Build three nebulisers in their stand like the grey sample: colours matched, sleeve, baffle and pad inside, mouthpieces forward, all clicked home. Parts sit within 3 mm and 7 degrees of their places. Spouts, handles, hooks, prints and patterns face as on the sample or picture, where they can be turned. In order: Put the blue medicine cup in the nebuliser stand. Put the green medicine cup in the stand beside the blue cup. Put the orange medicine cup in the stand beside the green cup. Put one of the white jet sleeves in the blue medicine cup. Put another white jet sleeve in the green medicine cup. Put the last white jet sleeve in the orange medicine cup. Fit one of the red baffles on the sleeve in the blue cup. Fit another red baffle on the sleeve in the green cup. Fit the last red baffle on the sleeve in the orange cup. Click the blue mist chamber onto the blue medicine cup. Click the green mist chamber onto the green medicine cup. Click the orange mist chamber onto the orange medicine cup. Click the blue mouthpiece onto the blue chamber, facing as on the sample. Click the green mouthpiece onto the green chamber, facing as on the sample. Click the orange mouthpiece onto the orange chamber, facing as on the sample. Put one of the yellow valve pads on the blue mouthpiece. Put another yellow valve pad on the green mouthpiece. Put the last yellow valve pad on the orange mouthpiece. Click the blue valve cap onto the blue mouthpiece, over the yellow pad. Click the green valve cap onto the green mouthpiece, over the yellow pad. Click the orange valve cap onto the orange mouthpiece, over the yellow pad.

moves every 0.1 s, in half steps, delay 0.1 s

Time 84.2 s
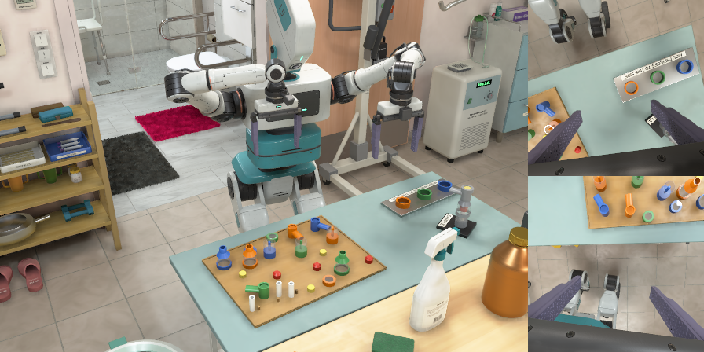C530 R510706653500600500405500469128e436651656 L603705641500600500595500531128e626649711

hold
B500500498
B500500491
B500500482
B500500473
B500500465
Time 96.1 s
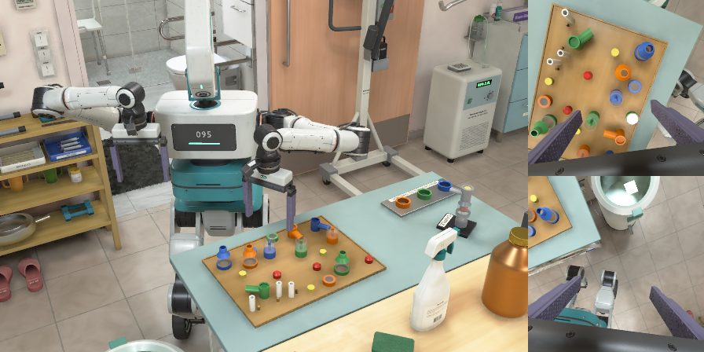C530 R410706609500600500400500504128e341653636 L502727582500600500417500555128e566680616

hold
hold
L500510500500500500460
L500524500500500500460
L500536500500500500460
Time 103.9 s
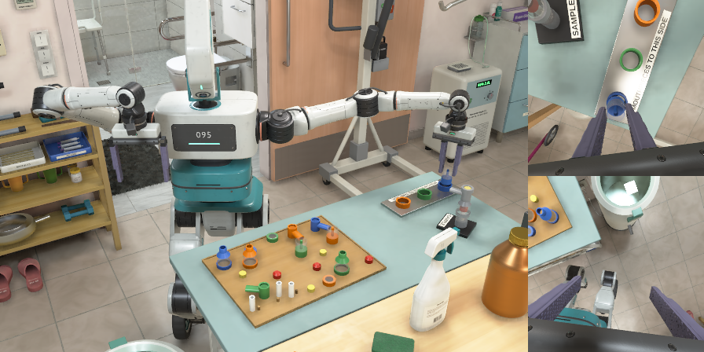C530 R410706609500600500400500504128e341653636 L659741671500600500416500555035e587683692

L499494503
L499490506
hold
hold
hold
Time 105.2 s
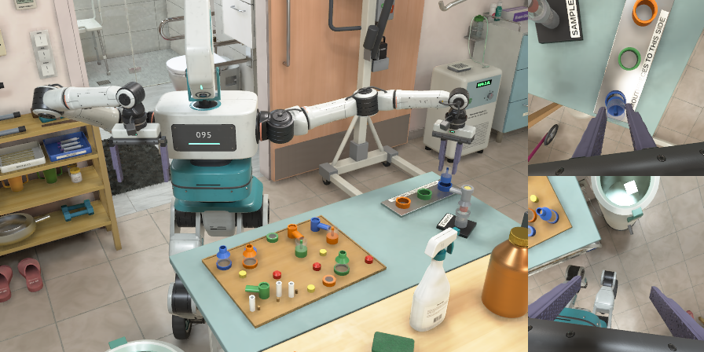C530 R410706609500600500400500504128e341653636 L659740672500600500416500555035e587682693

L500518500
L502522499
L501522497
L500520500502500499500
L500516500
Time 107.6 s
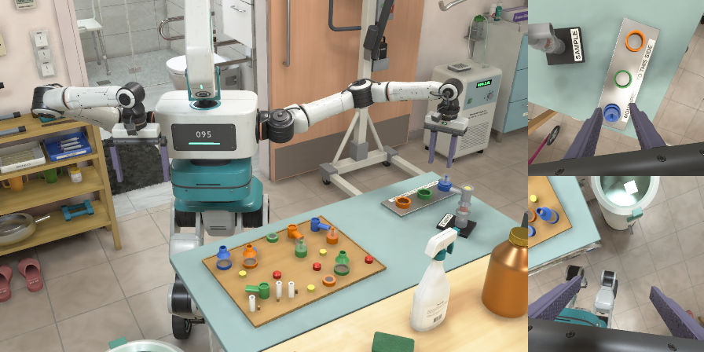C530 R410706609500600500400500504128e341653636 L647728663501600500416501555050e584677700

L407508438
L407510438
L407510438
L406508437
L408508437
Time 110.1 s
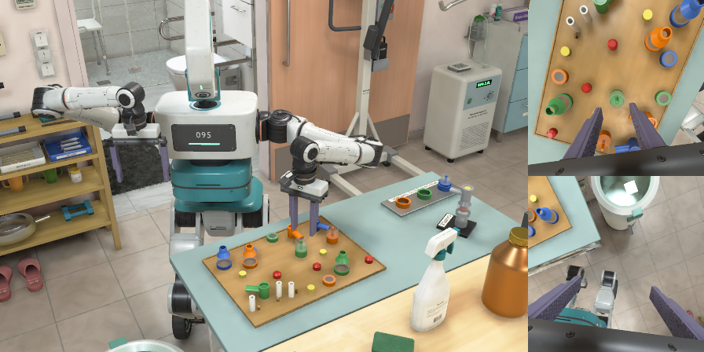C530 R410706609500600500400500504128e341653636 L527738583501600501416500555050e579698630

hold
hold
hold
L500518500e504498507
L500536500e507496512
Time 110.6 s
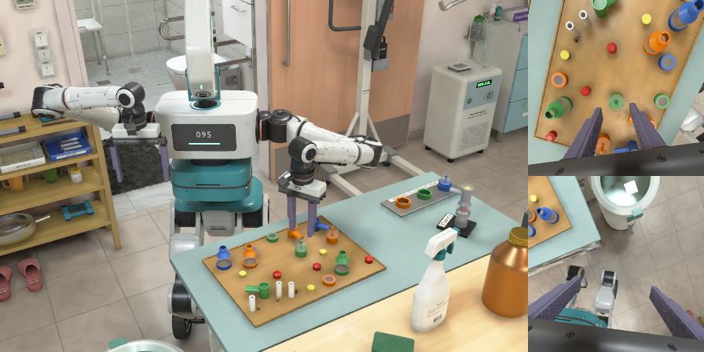C530 R410706609500600500400500504128e341653636 L526738583500600500416500555050e578697629

L500546500e509500514
L501546502e505510511
L501536502e503514508
L500524500e504506507
hold
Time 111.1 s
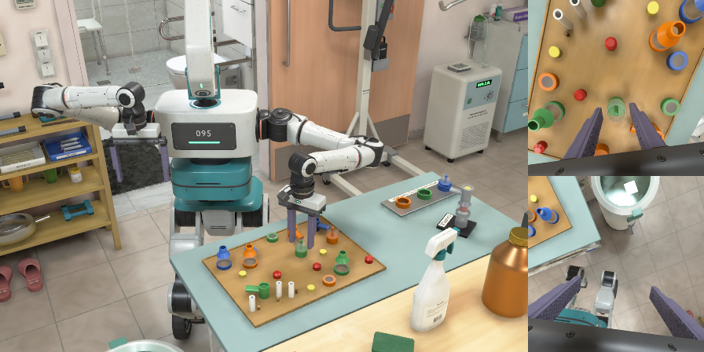C530 R410706609500600500400500504128e341652636 L526749583500600500416500555050e580699632

hold
hold
L500500500
L500500500500500500482
hold
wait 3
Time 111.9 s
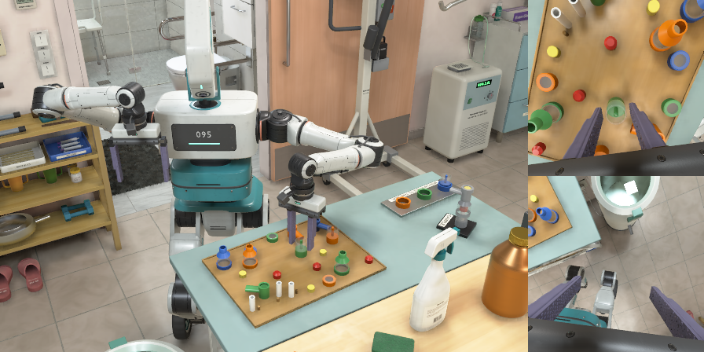C530 R410706609500600500400500504128e341653636 L526750583500600500416500555044e580699632

hold
hold
L500500500500500500495
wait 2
L500484500
L500462500
L500432500
L508414505e497462492
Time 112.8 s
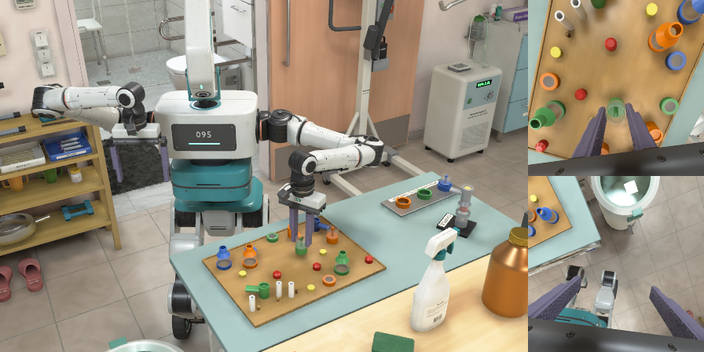C530 R410706609500600500400500504128e341653636 L526746583500600500416500555036e580698632

Re500496500 L533422522e514460522
L559444541
L576474554
L584494558
L587504559
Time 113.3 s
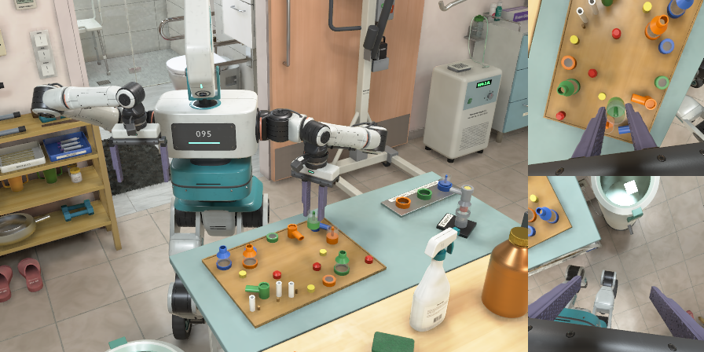C530 R410706609500600500400500504128e341652636 L538728591500600499416500555036e585691641

L586506557
L584506558
L584506558
L587506559
L587508559
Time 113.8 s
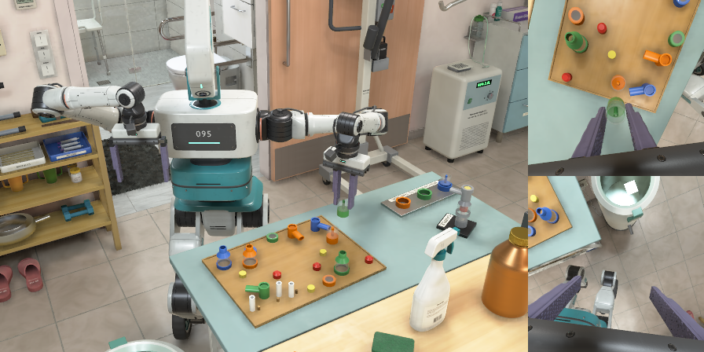C530 R410706609500600500400500504128e341652636 L562730607500600500416500555036e591689671

L584508558
L584506558e478468585
L587506559e470448580
L586504557e470456569
L586504557e475478554
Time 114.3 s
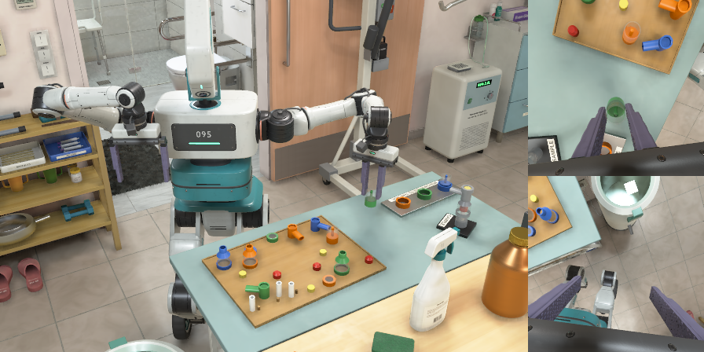C530 R410706609500600500400500504128e341653636 L586732624500600500416499555036e586682697

L586506557
L586508557
L584506558
L585506560
L587506559
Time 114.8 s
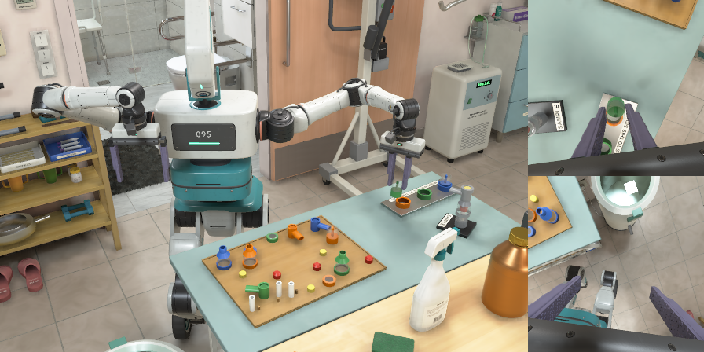C530 R410706609500600500400500504128e341653636 L610734640499600500416500555036e580678708

L586508557e499506503
L582510555e502510499
L571518550
L557522538
L535522523
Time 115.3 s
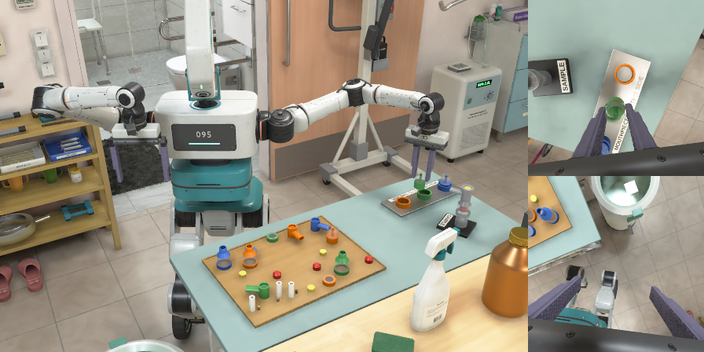C530 R410706609500600500400500504128e341653636 L632737655499600500416500555036e580680708

L516520511
L506512501
hold
hold
hold
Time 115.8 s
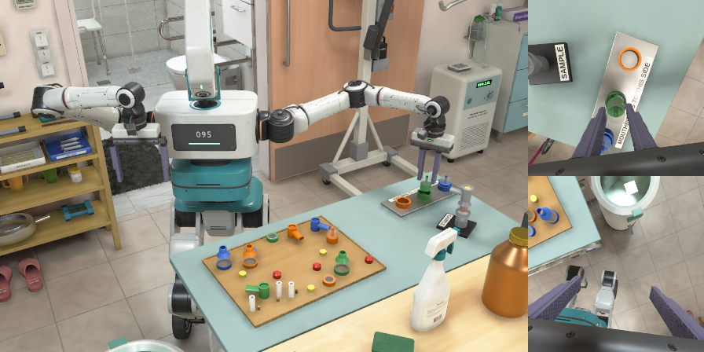C530 R410706609500600500400500504128e341653636 L638741659500600500416500555036e581681708

L500504500
L500512500
L499518498
L499522498
L500522500
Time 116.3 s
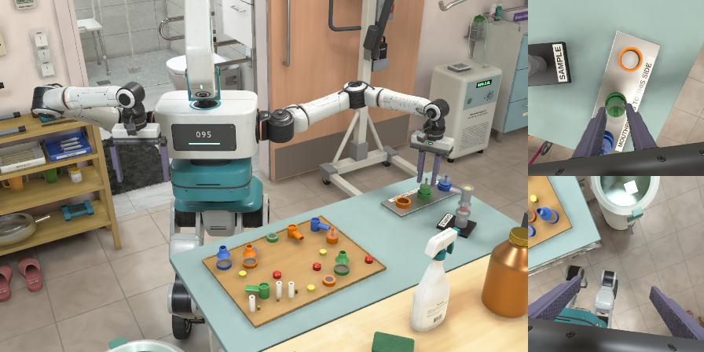C530 R410706609500600500400500504128e341653636 L637744658500600500416500555036e581681708

L500520500
L500514500
L500510500
L500504500
L500500500
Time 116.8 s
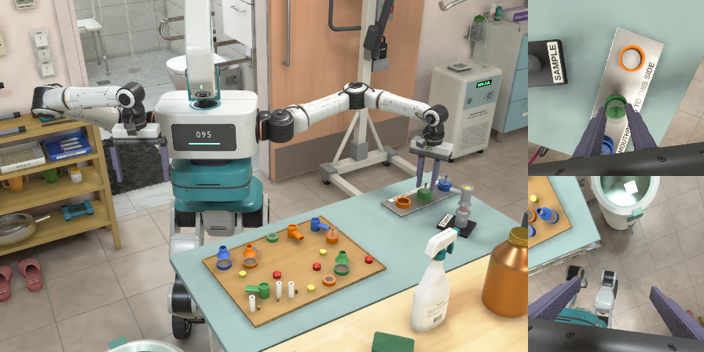C530 R410706609500600500400500504128e341653636 L637748658500600500416500555036e581682708

hold
hold
L500500500500500500511
hold
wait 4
L500482500
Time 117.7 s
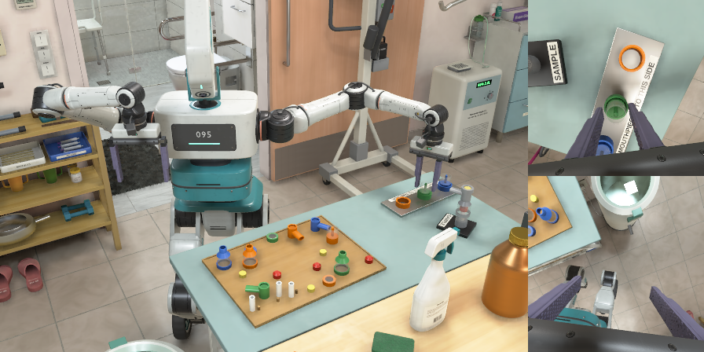C530 R410706609500600500400500504128e341653636 L637748658500600500416500555047e581682708

L500460500e502496496
L493434497
L483420487500500500504
L456434471e494468499
L432462453e490468504
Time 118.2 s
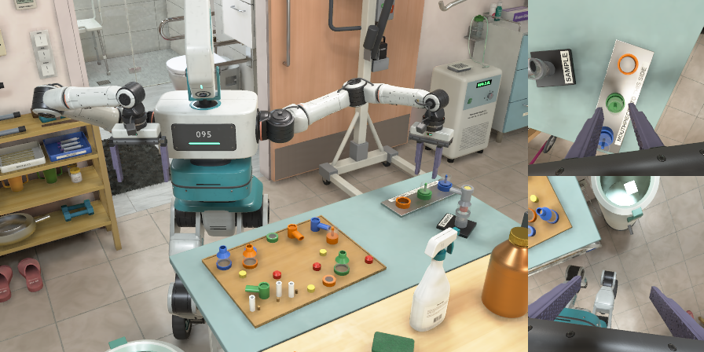C530 R410706609500600500400500504128e341653636 L634733656500600500416501555047e581679707

L419486442
L415502440
L413510441
L414510438
L414510438
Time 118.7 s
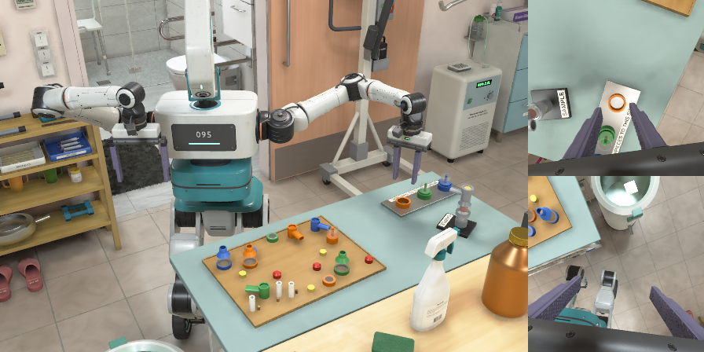C530 R410706609500600500400500504128e341653636 L612731641501600500416501555051e579674708

L414510438
L415510440e519510467
L415510440
L415510440
L415510440
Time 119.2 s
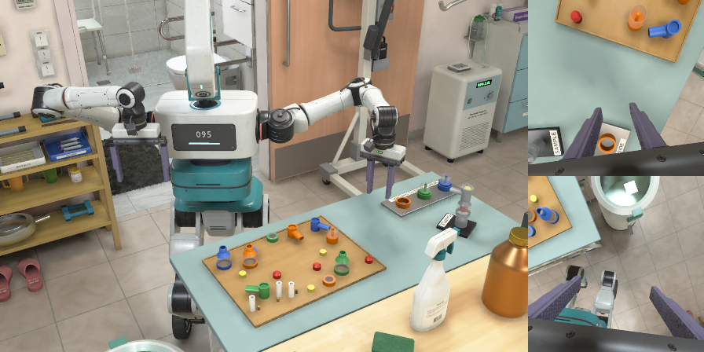C530 R410706609500600500400500504128e341653636 L588734624501600500416501555051e584675700

L415510440
L416510442
L416510442
L416510442
L426508447
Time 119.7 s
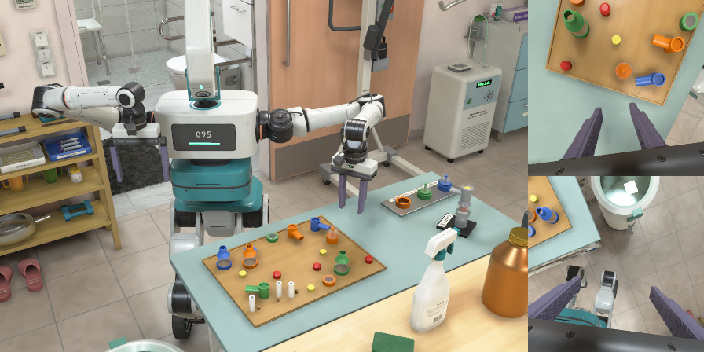C530 R410706609500600500400500504128e341653636 L564736607501600500416500555051e590682679

L439506456
L457504470
L475502483
L489502493
hold
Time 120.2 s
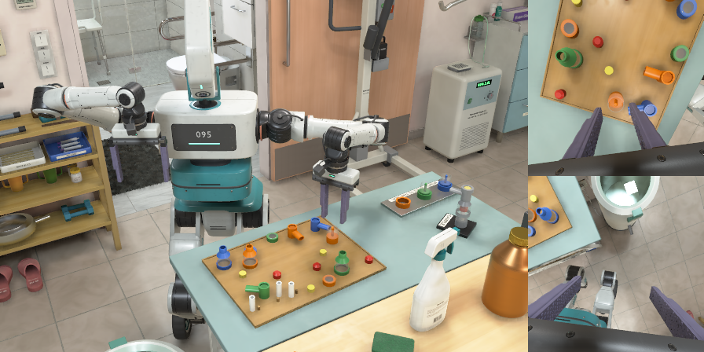C530 R410706609500600500400500504128e341653636 L551738599500600500416500555051e590693659

L500500500
hold
L500502500
L502516499
L502534499
L500546500
L500546500
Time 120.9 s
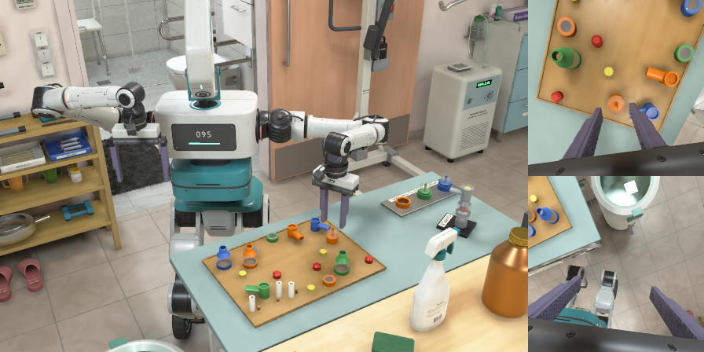C530 R410706609500600500400500504128e341653636 L551743598500600500416500555051e590693659

L500536500
L500522500
L500510500
hold
hold
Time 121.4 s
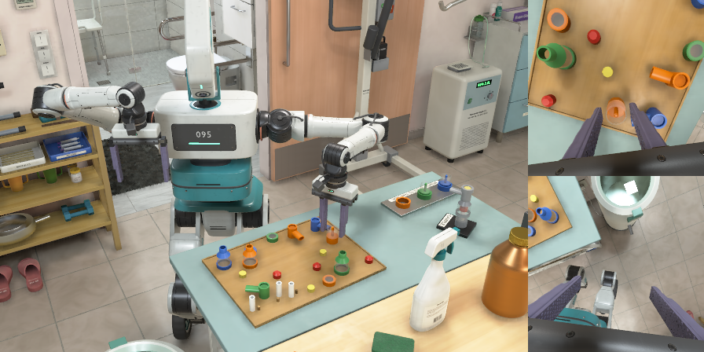C530 R410706609500600500400500504128e341653636 L551750598500600500416500555051e590692661

L500500500500500500481
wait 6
L500500500500500500495
hold
hold
L500482500
L500460500
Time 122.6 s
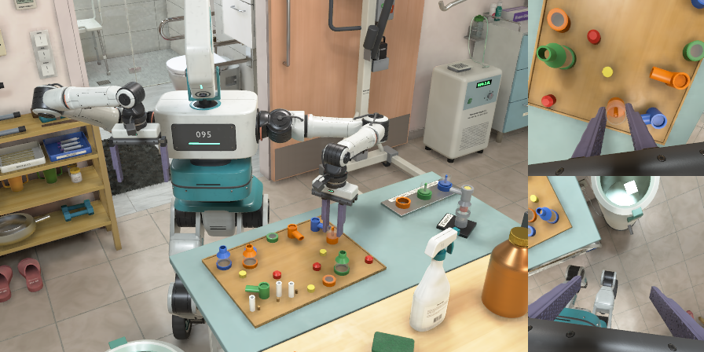C530 R410706609500600500400500504128e341653636 L551750598500600500416500555036e590692661

L507436503
L516420511
L541442531
L568474552e504454589
L581496560e496448609
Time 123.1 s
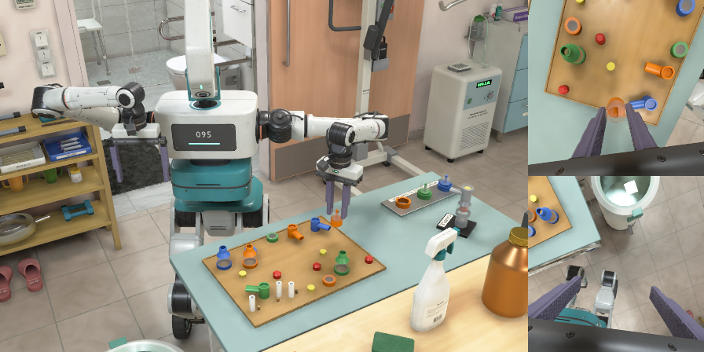C530 R410706609500600500400500504128e341653636 L556734601500600500416500555036e591690664

L583506561e486452608
L583508561e479460598
L583508561
L583508561
L583508561
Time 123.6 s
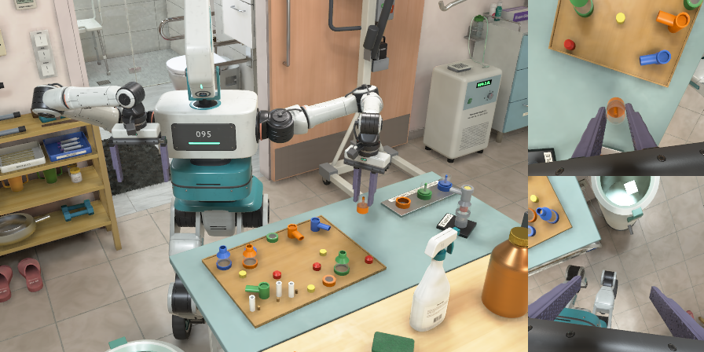C530 R410706609500600500400500504128e341652636 L579735618500600500416500555036e587678693

L585506560
L585506560
L583508561e482502535
L581508560e484506531
L571510552
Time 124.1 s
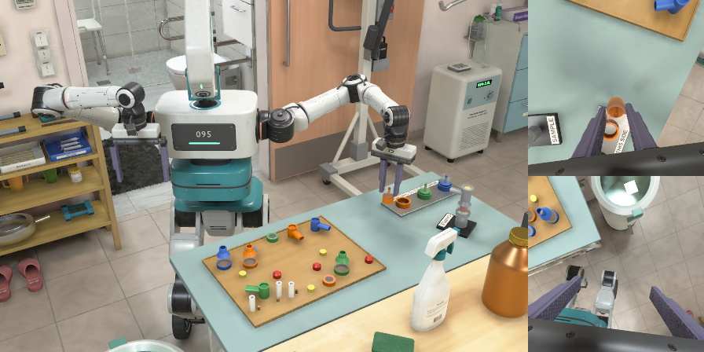C530 R410706609500600500400500504128e341653636 L602737635500600500416500555036e580675707

L557512542
L539514528
L521514515
hold
hold
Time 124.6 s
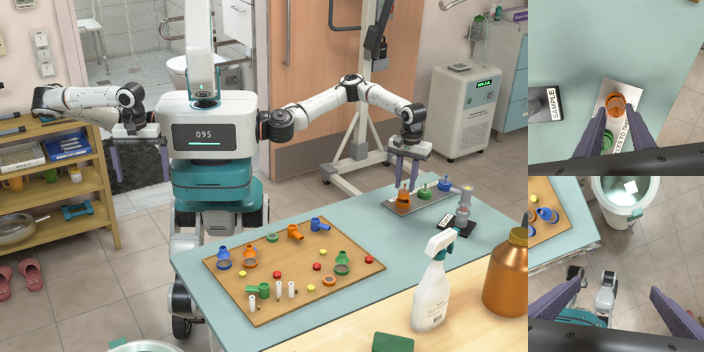C530 R410706609500600500400500504128e341653636 L616741646500600500416500555036e578676711

hold
L500500500
L500502500
L500506500
L500512500
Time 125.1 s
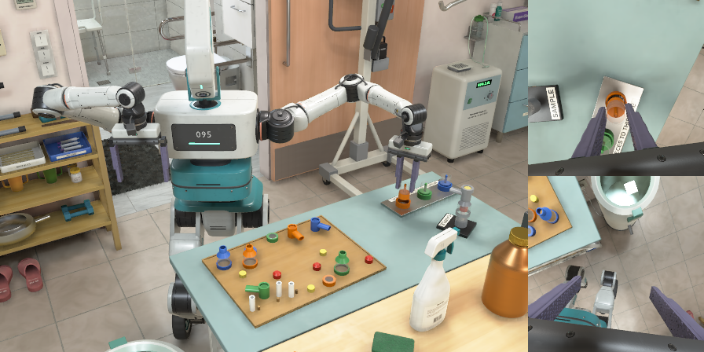C530 R410706609500600500400500504128e341653636 L616741646500600500416500555036e578676711

L500518500
L499520498
L500522500
L500520500
L500516500
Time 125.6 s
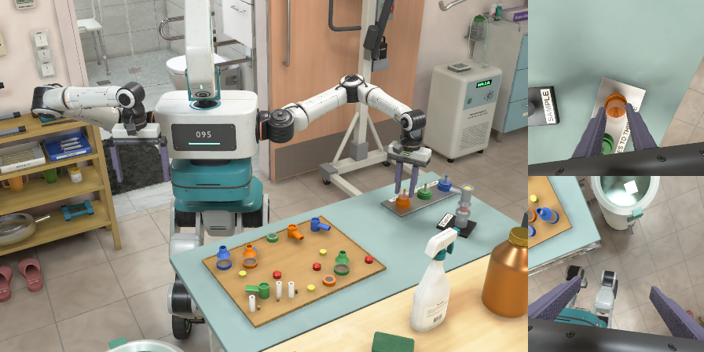C530 R410706609500600500400500504128e341653636 L616747646500600500416500555036e578676711

L500510500
hold
hold
L500500500500500500510
hold
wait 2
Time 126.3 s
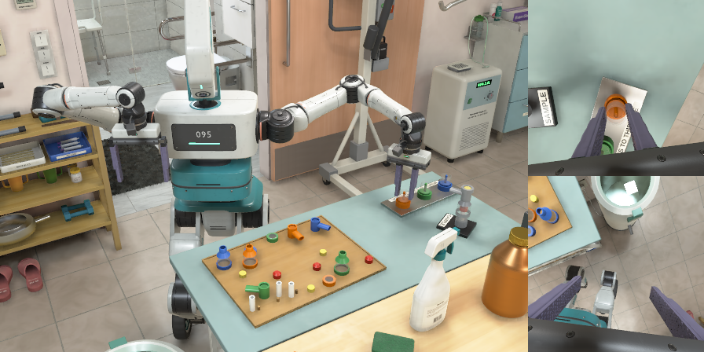C530 R410706609500600500400500504128e341653636 L616748646500600500416500555044e578677711

hold
hold
L500482500
L499458498e500498500
L493432493e501492494
L484416482500502500483e503486489
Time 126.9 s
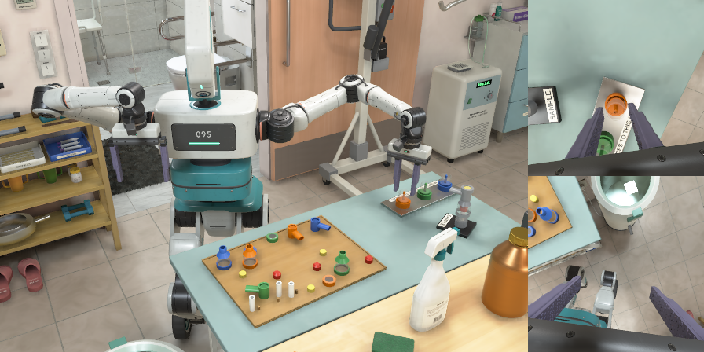C530 R410706609500600500400500504128e341652636 L616742645500600500416500555046e578676711

L462434458500504500500e511490476
L440462434501506502500
L430488423501510502500
L427502421500510500500
L426506419498508501500
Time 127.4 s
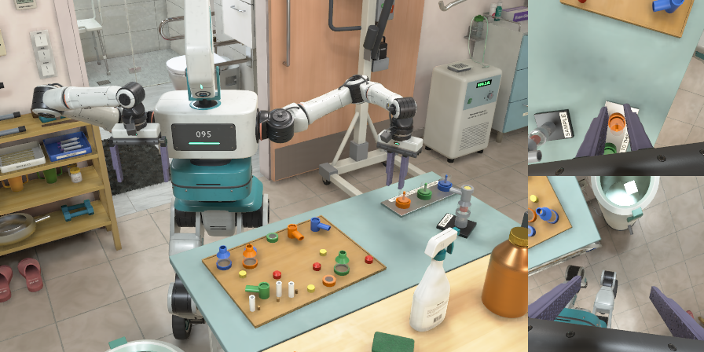C530 R410706609500600500400500504128e341652636 L602730630500600501420500560029e582674703

L427506418498508501500
L428508420498510501500
L427508421498510501500e525538416
L427506421500510500500
L428506420500510500500
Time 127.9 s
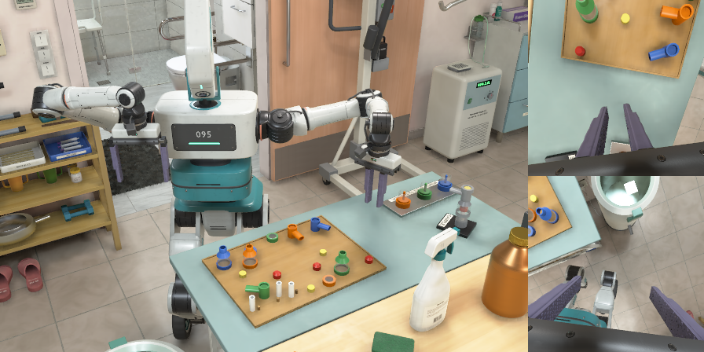C530 R410706609500600500400500504128e341653636 L581732608501600500425500566029e589680683

L428508420498508501500
L427508421498508501500
L427508421500510500500
L427508421500510500500e470538392
L426506419498508501500e464508402
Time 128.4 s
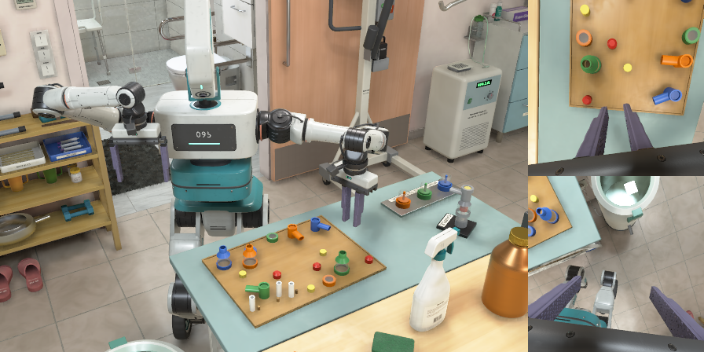C530 R410706609500600500400500504128e341653636 L561734586500600500431500573029e588697651

L426506419498508501500e461502411
L427508421500510500500e457492416
L427508421500510500500e455476424
L428506420498510501500e451470429
Re500496500 L428506420498510501500e447466434
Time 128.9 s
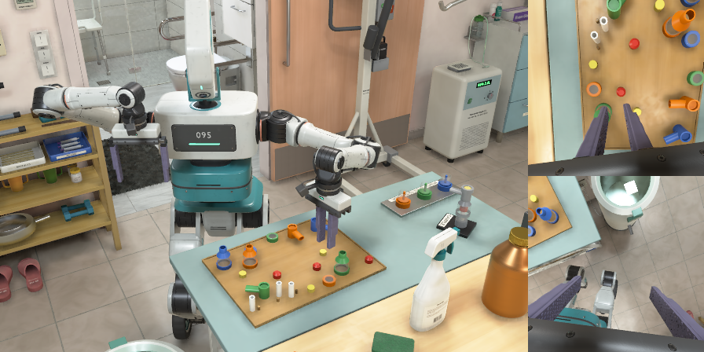C530 R410706609500600500400500504128e341653636 L540735563500600501438499578029e576696625

Re498498501 L428508420498508501500e439462437
L429508422497508499500e430474438
L435506430497510499500e431488447
L444506441497510502500
L462506458497510502500
